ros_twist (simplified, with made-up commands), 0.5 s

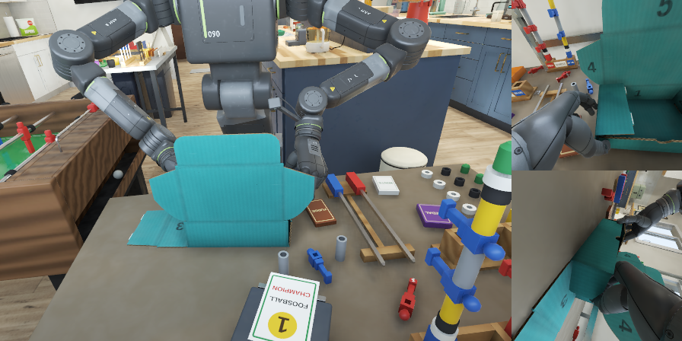R 536 -23 50, 88 7 -47, -7 100 1, 0, tips 16 43 123, 27 54 126, 4 35 115, -10 43 56, -22 41 51. L 470 188 59, 20 -43 -88, -90 -43 1, 62, tips 15 -10 124, 21 -90 125, 6 -82 125, -10 -41 61, -22 -40 55. Base. Camera 1056 201 450, -87 -12 -48, -11 99 -5

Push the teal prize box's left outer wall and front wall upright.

right_twist: {linear: {x: 0.000, y: 0.000, z: 0.000}, angular: {x: 0.00, y: 0.00, z: 0.00}}
right_gripper: {position: 0.000}
right_thumb: {thumb_x: 0.000, thumb_y: 0.000, thumb_z: 0.000}
right_index: {index_x: 0.000, index_y: 0.000, index_z: 0.000}
right_middle: {middle_x: 0.000, middle_y: 0.000, middle_z: 0.000}
right_ring: {ring_x: 0.000, ring_y: 0.000, ring_z: 0.000}
right_little: {little_x: 0.000, little_y: 0.000, little_z: 0.000}
left_twist: {linear: {x: -0.001, y: 0.015, z: 0.009}, angular: {x: -0.14, y: 0.19, z: -0.20}}
left_gripper: {position: 0.076}
left_thumb: {thumb_x: 0.000, thumb_y: 0.021, thumb_z: 0.000}
left_index: {index_x: 0.003, index_y: -0.015, index_z: 0.001}
left_middle: {middle_x: 0.000, middle_y: -0.016, middle_z: 0.001}
left_ring: {ring_x: 0.000, ring_y: 0.003, ring_z: 0.006}
left_little: {little_x: -0.001, little_y: 0.002, little_z: 0.005}
cmd_vel: {linear: {x: 0.000, y: 0.000}, angular: {z: 0.000}}
